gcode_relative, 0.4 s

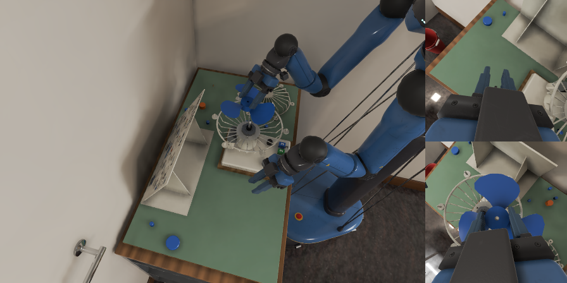R 497 90 1103, 39 41 -82, 74 -67 2, 53. L 410 385 1027, 57 29 -77, 46 -89 0, 28. Base. Camera 453 770 1806, 14 -55 -82, -97 -26 0

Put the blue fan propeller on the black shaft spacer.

T1 G91 G1 X-19.9 Y45.3 Z-3.6 A-1.1 B2.1 C0.4 S42.9
